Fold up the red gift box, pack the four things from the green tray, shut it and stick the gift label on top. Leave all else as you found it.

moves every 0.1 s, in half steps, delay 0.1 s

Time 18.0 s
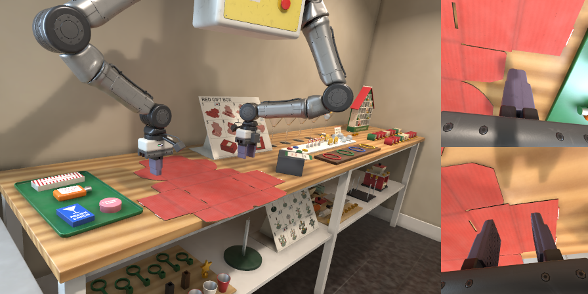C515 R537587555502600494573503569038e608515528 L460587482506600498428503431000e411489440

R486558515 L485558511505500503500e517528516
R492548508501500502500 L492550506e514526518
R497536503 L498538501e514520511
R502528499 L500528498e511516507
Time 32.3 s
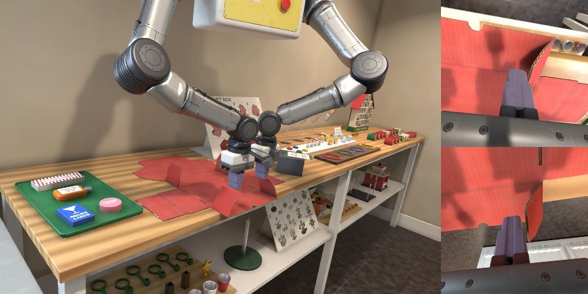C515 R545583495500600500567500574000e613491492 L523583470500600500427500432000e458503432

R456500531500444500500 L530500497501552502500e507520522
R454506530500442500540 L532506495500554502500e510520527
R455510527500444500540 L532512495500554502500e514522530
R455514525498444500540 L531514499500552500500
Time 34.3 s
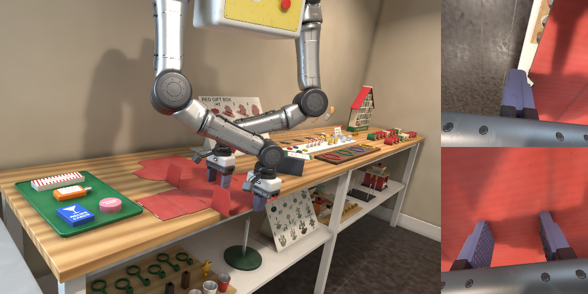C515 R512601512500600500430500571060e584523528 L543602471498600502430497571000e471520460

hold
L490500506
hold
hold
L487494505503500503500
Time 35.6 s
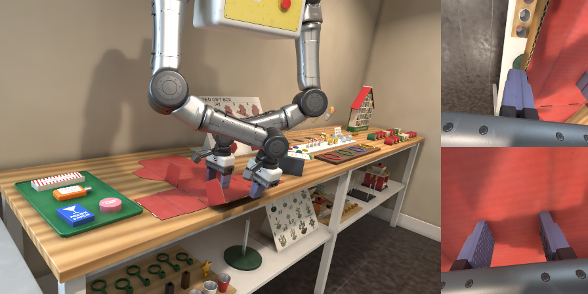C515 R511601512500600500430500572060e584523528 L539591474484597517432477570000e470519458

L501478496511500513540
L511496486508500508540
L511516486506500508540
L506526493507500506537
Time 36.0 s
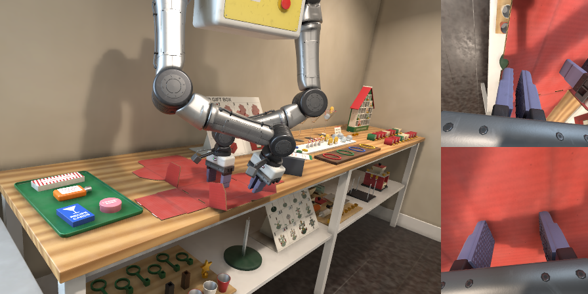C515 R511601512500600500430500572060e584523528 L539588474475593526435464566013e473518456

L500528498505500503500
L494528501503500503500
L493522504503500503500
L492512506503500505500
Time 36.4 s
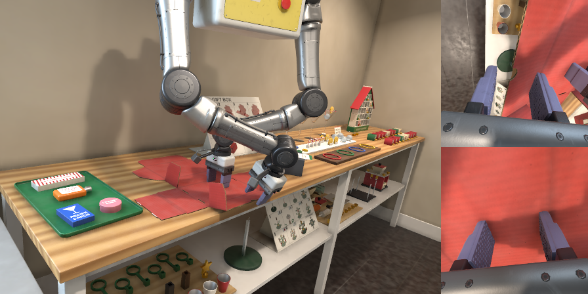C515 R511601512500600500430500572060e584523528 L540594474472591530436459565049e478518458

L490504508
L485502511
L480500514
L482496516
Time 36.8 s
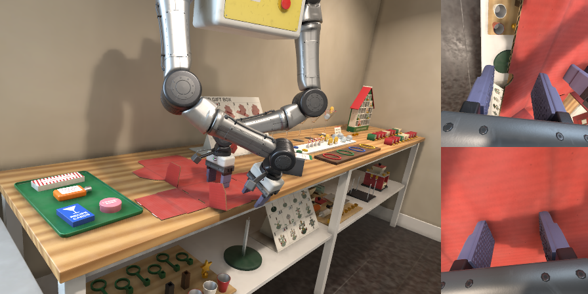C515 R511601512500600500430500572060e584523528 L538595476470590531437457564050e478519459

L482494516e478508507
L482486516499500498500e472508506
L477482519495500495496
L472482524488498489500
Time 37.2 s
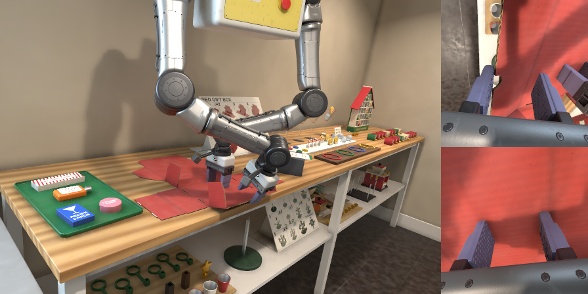C515 R511601512500600500430500572060e584523528 L535594479471591530436458565050e473520460

L469486530485498484486
L466494533482500481500
L466506533482500481476
L471518528480498481500
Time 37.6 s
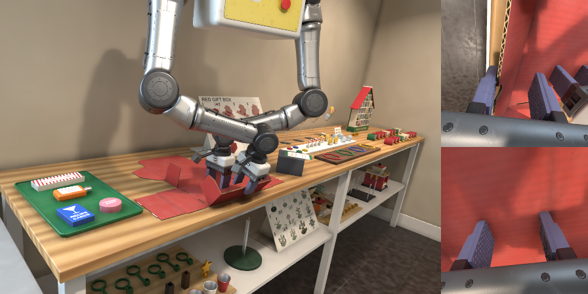C515 R511601512500600500430500572060e584523528 L530590484482596519433474569037e462521460

L479524520478498481481
L485524513480500481500
L492522506484500482486
L496522501e490504516
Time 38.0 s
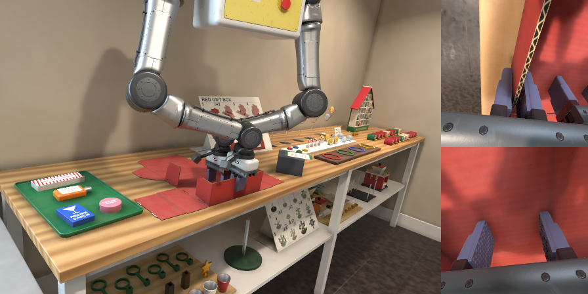C515 R511601512500600500430500572060e584523528 L526594487496600504430495571009e454521463

L496524499498498500500
L499526496
L501530494
L501536494
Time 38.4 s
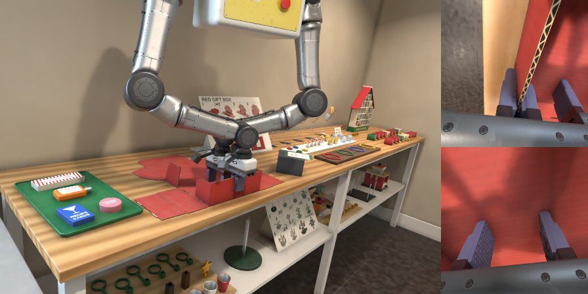C515 R511601512500600500430500572060e584523528 L527594487500600501430500572003e452521465

L501542496
L499544496
hold
R502500500500500500500 L500500500500500500500
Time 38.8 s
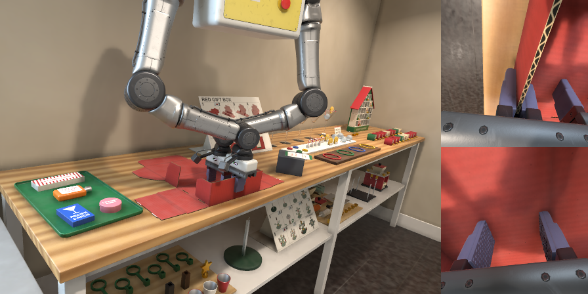C515 R511601512500600500430500572060e584523528 L527595487499600502431498572003e453521465

hold
hold
hold
hold
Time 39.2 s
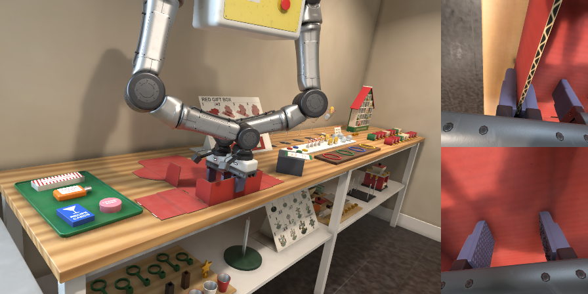C515 R511601512500600500430500571060e585523528 L527595487499600503431497572003e453522464

L502506499497498497500
L503512497495498497500
L502512499495498497500
hold
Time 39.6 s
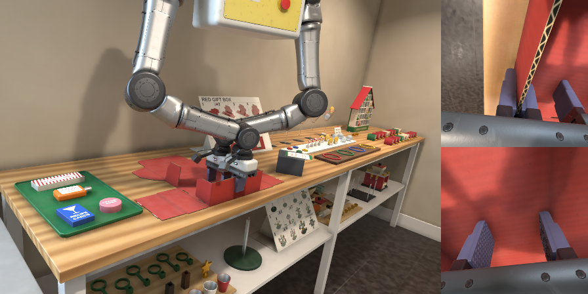C515 R511601512500600500430500571060e585523528 L527595487500600502430499572003e453521464

hold
R499482520500500500530 L500508498
R496464544 L502504500
R491466574 L505502503
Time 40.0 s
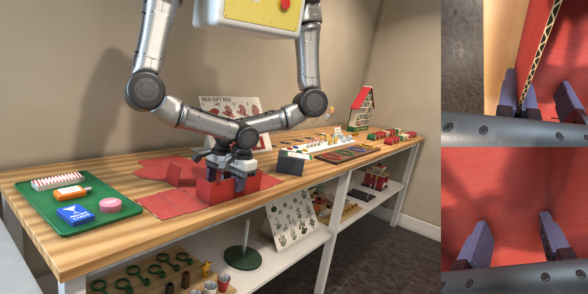C515 R511600514500600500430500571060e585523529 L527595487500600501430499572003e453521465

R490476590 L510500509
R497482600 L513500513
R513486595 L517500516
R537492587 L514502511
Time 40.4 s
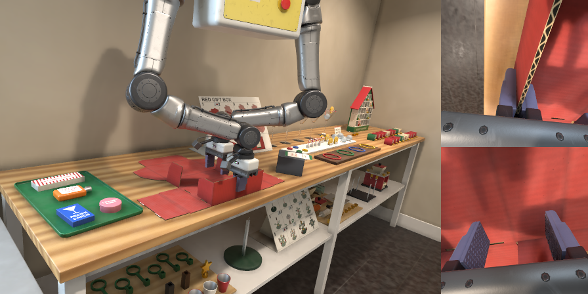C515 R510594532500600500430500572078e588524539 L529595489500600500430500571003e455522465

R555496572 L508502508
R547498536 L505508503
R529498500 L502512500
R516492483 L498512500
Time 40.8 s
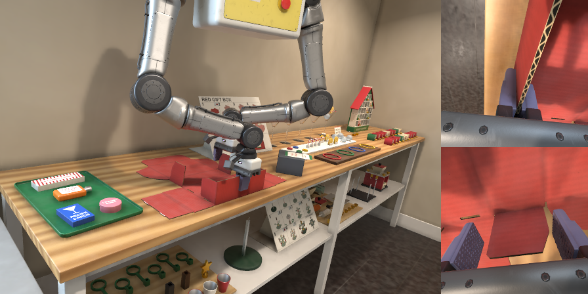C515 R519592546500600500430500571090e597522547 L531595491501600501429500571003e457522467

R516484483
R522476476
R527472471
R530474468
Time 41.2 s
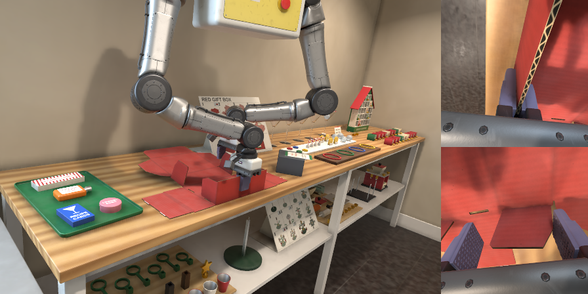C515 R522588543499600501430499572091e601520546 L531595491501600500430501572003e457522467

R535478465
R538484461
R540490460
R540498458
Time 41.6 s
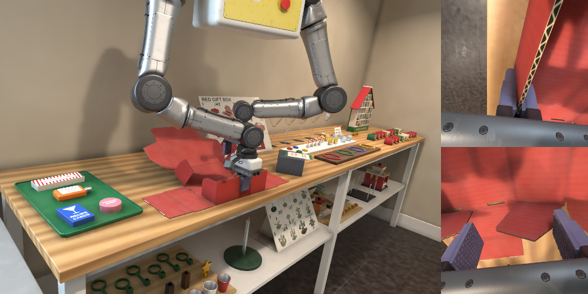C515 R528583537499600501430498571091e608517543 L532595490501600500431501572003e457523467

R540504458
R540512460
R535518463
R530522470
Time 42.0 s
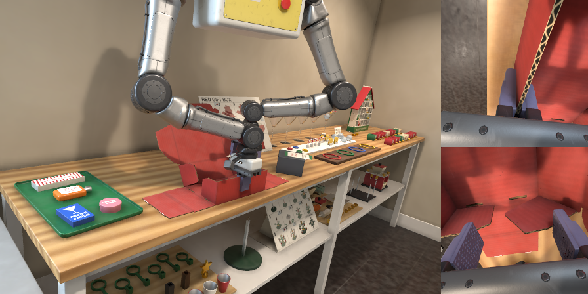C515 R535581530498600502430497572091e614514540 L532595490501600500431501572003e457522467

R524524477
R515526489
R507528497
R501526502
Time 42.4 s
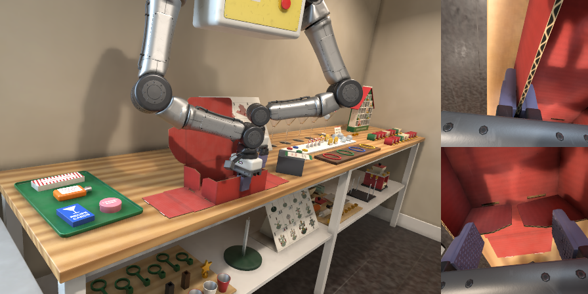C515 R539583525498600502430498572089e617512538 L532595490501600500431501572003e457522467

R499526504
hold
hold
L498500501500500500500
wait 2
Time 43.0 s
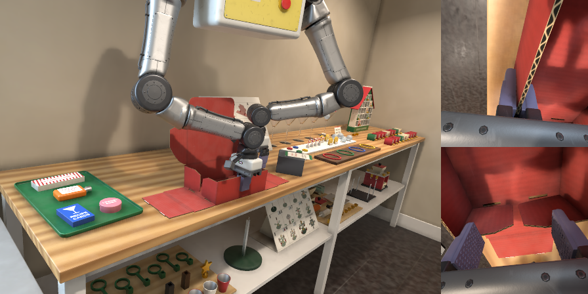C515 R540583524498600502430497572088e617512538 L532595490501600500431500573003e457523467

hold
L498500501500500500500
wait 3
L498500501500500500523
hold
hold
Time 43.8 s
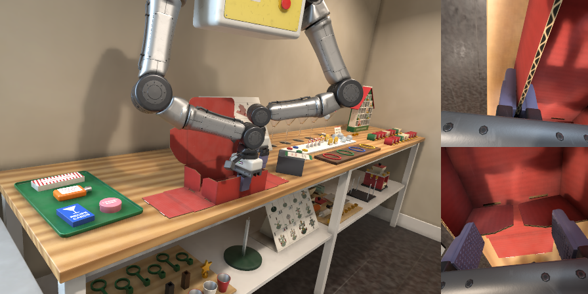C515 R540583524499600502430498572089e617512538 L532595490500600501431500573003e457523467

hold
hold
hold
L496492501498498500500
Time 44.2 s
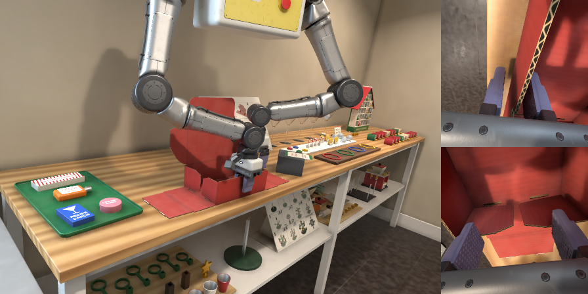C515 R540583524499600501430498572089e617512538 L532595490501600501431500573026e457523467

L496456499498496501500
L491424494500494502500
L471426485500482500500
L444448475500468500500
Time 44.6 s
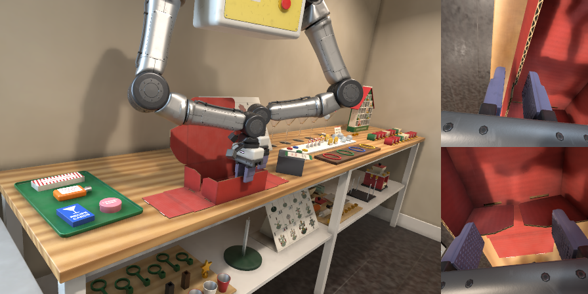C515 R540583524499600501430498572089e617512538 L531584489501600500428500570026e456521464

L422472466500454500500e435466444
L409488458500446500474
L402498455500442500500
L402500453500442498500
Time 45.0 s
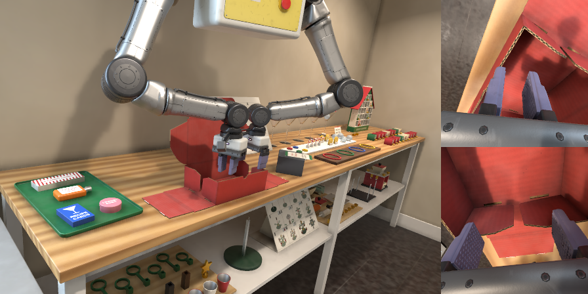C515 R540583524499600501430498572089e617512537 L514578482501600500409501541026e443514452

L404504453500442498500
L405508451500442500500e432438456
L409518450500442500500e440440466
L413526451500442498500e449444470
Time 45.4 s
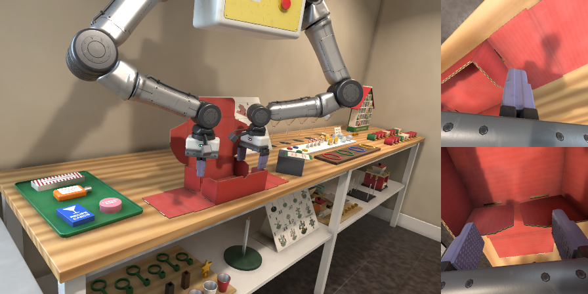C515 R540583524499600501430498572089e617512538 L494580471502600500400502498000e427501440

L418536448500442498500e461450473
L418542448500442500500
L420544449500444500500
L421544449500444500500
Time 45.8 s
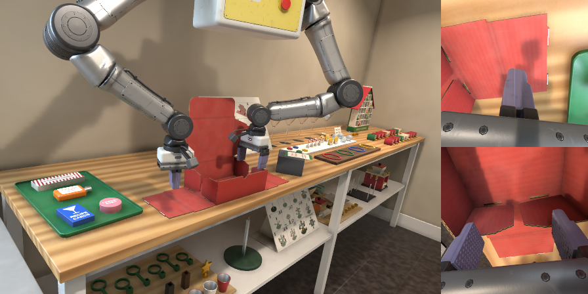C515 R540583524499600501430498572089e617512538 L476588460503600502410503456000e418490434

L434546456500452500500
L450548468500464500500
L475548486500480500500
L493540503
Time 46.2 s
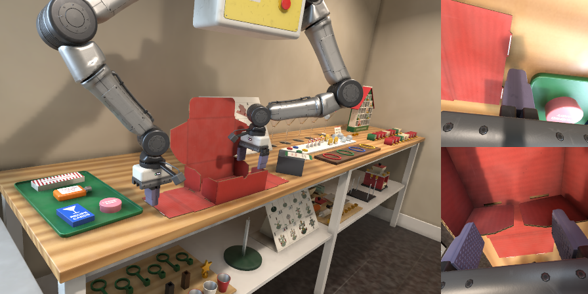C515 R540583524499600501430499572089e617512538 L464598452503600502428504431000e418486431

L506524512e510520510
L507506512e504512509
L509500512
L507500512
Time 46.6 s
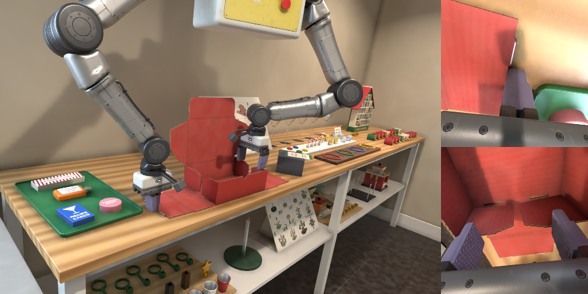C515 R540583524499600501430498572089e617512537 L466602453503600502429504430000e420489432

hold
hold
L504492511505500497500
L506484512505500495500
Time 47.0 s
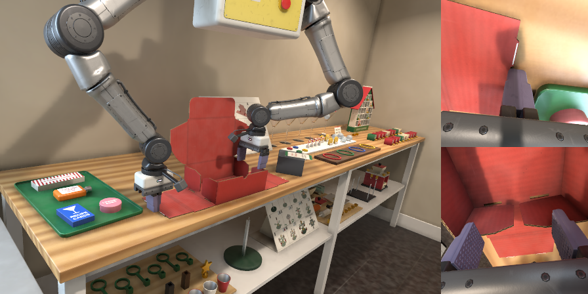C515 R540583524499600501430499572089e617512538 L466602454502600502428503430000e421490433

L507472512510498490500
L511466515513498487500
L514462520518500484500
L517462522521500480500
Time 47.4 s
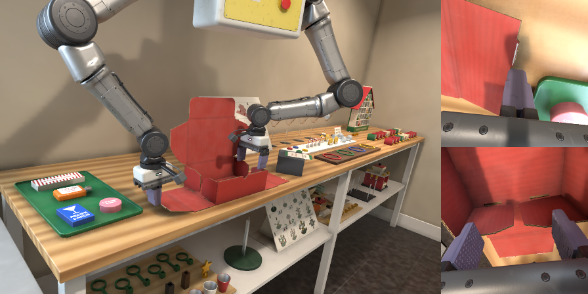C515 R540583524499600501430499572089e617512538 L467596454509599508429512430000e418486431

L522464528522500476500
L527470533522500476500
L536478541526498475500
L542492549526498475500
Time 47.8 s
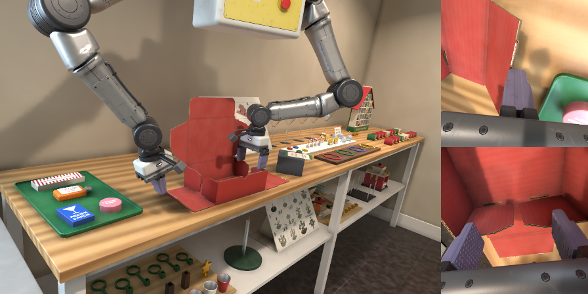C515 R540583524499600501430499572089e617512538 L471588458524595522432533434000e416479428

L541528546521500478500
L532562538514500485500
L519552525
L518536521
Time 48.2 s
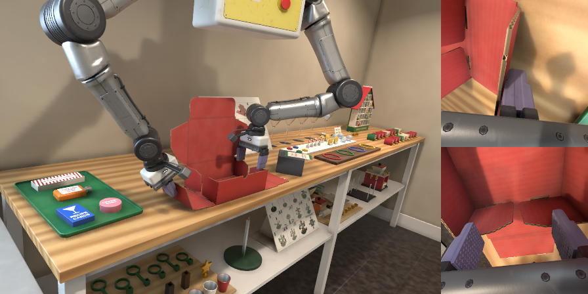C515 R539583524499600501430499572089e616512538 L478595466536587534438550439000e424483425

L509496512e496506507
L513468515e476490505
L516456518e470488505
L519458523502500499540e473492508
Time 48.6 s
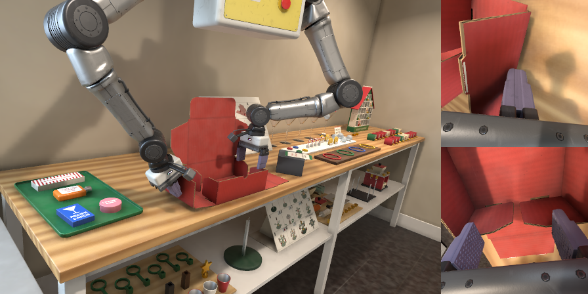C515 R540583524499600501430499572089e616512538 L480593468536587534438550439000e425486427

L521464525502500499540
L519470523500500500540
L512482517500500500540
L506492510500500500540
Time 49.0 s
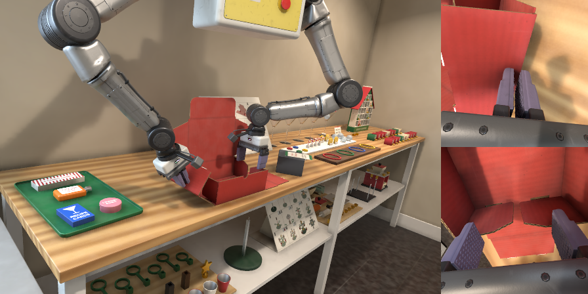C515 R540583524499600501430499572089e616512538 L484586472536587535438550439011e420485429

L501498504500498500536
hold
L497500503500500500500
hold
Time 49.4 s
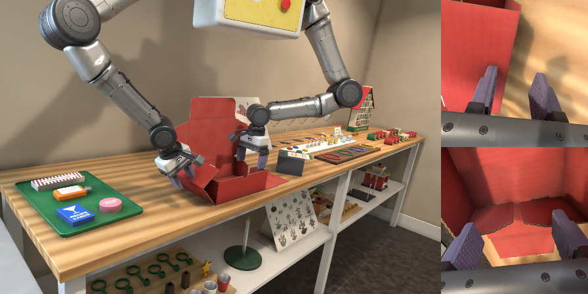C515 R540583524499600501430499572089e616512538 L485586472536586535439550439048e420485429

hold
L499500504
L510496517
L524490530
L532492538
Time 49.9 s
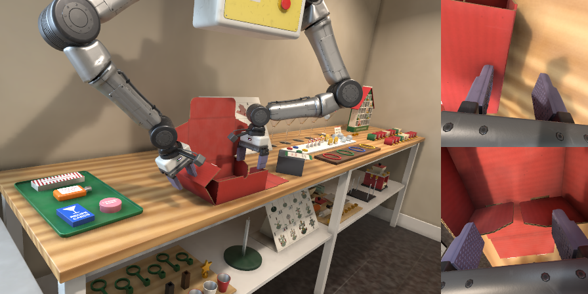C515 R540583524499600501430499572089e616512538 L486585473537586535439551440052e420486430

L532498538499500504500
L527502535489498512500
L520502527479498522500e513542534
L517500524475500527500
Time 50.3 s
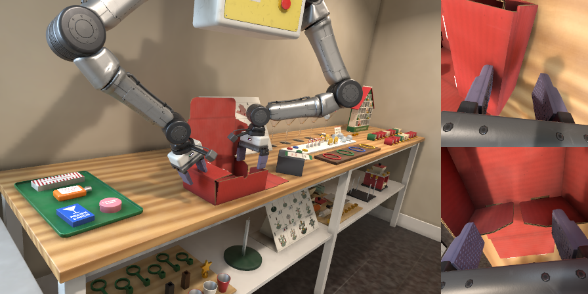C515 R540583524499600501430499572089e616512538 L493583480534588533438548438052e422492433

L513500524473500529500
L517500522473500527500
L516502520473500527500
L511512513473500527500
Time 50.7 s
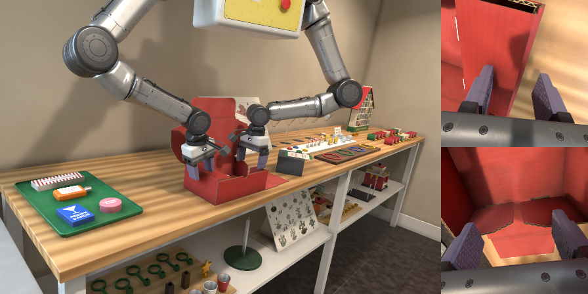C515 R540583524499600501430499572089e616512538 L498583485517597517431524432052e429500439

L510520510474500523500
L505516505484500515500e530528521
L500506502492500506500e509512512
hold
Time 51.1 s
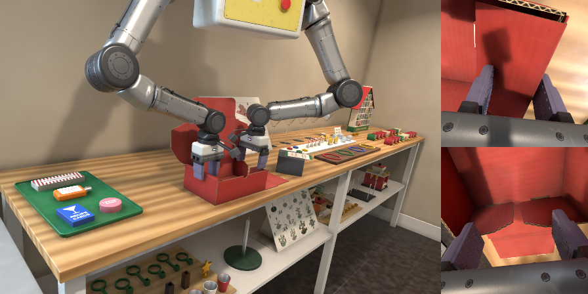C515 R540583524499600500430499572089e616512538 L500586488501600501429502430052e439508443

hold
L494520499500500500494
L492538498500500502490
L492544498
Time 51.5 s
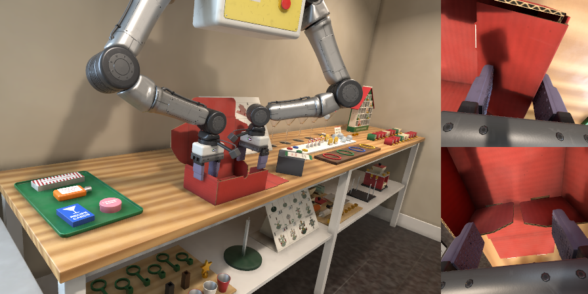C515 R540583524499600501430499572089e616512538 L500587487501600500429501430052e439508444

L494540499500500500490
L493530496
L494518499500500500484
L493508496
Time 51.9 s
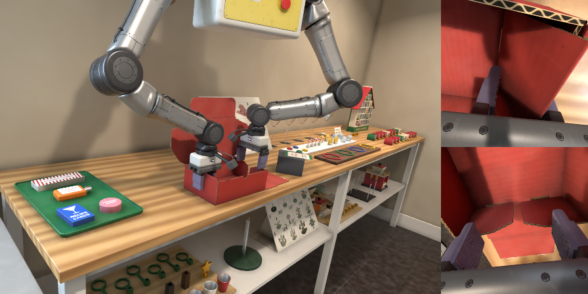C515 R540583524499600501430499572089e616512538 L499595487500600500429500430036e440510445

L493504496502500500490
L495502497505498497490
L489500493505498495490
L488496491505498495490
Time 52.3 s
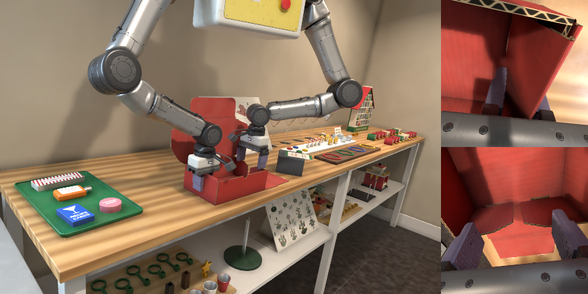C515 R540583524499600501430499572089e616512538 L498596486501600501428502430023e439509445

L486494489505498495490
L488494491502498500492
L488496491497500505493
L491498494494500509494
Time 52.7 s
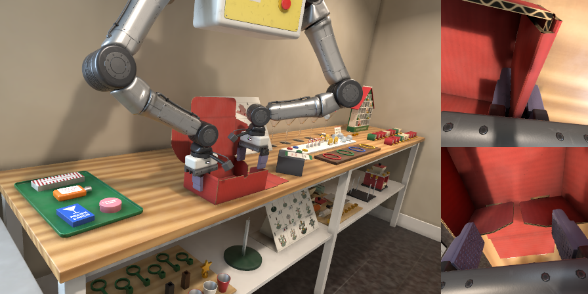C515 R540583524499600500430499571089e616512538 L497596485505600504428506430012e437507443

L493498496494498507494e503504505
L495498497499498504495
hold
hold
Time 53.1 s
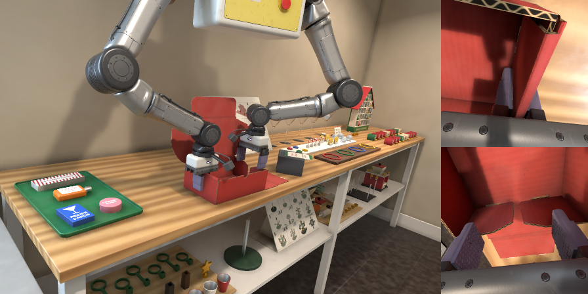C515 R540583524499600500430499571089e616512538 L497596485500600499428499431008e438509445

hold
hold
hold
L494496499502498500509
